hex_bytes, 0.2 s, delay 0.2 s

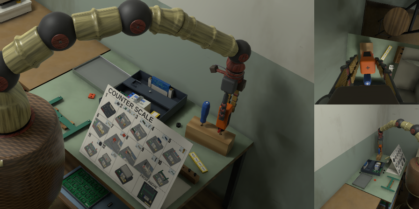R 354 1170 1318, 1 100 0, -52 0 -85, 56. Base. Camera 1367, 5 66 75, 100 -8 0

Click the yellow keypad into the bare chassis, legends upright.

7ED88A64880280589EB99800800800
